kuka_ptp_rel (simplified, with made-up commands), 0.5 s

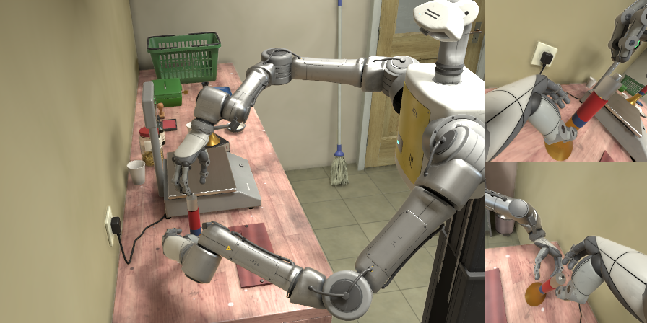R joints 85 39 -76 96 75 -53 30, 707 29 265, -2 0 -100, 65 76 -1, 47, tips 14 20 134, 26 84 135, 7 83 136, -11 43 66. L joints 38 28 -27 80 87 -46 24, 734 65 116, -20 -87 -45, -97 22 0, 51, tips 13 -15 134, 25 -83 135, 7 -82 135, -11 -80 132. Torso joints 870. Base. Camera 526 1115 941, 4 -87 -49, -100 -2 -4

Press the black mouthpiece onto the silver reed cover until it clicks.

R: PTP_REL {A1 -10.42, A2 7.78, A3 4.16, A4 18.68, A5 -13.45, A6 2.37, A7 27.02}
R: GRIP(55.2)
R: SET_ring({ring_x 0.1, ring_y -0.1, ring_z 4.3})
L: PTP_REL {A1 5.29, A2 7.43, A3 -2.89, A4 7.15, A5 -7.91, A6 -5.68, A7 6.06}
L: GRIP(48.0)
L: SET_thumb({thumb_x 0.1, thumb_y -4.2, thumb_z -0.1})
